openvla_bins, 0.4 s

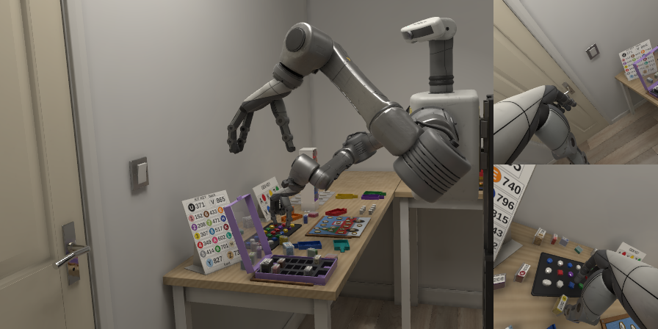R 122 205 1996, 4 99 14, -62 -9 78, 29, tips 14 20 134, 16 82 135, 7 47 80, -11 44 71. L 38 -40 1217, 6 99 16, 93 0 -37, 104, tips 9 10 133, 25 -112 135, 7 -113 135, -11 -113 131. Base. Camera 609, -6 -99 -16

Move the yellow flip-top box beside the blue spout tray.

130 142 128 129 134 128 71 128 128 128 128 128 128 128 128 128 128 128 128 128 128 128 128 128 128 255 128 128 128 128 128 128 128 128 128 128 128 128 128 128 128
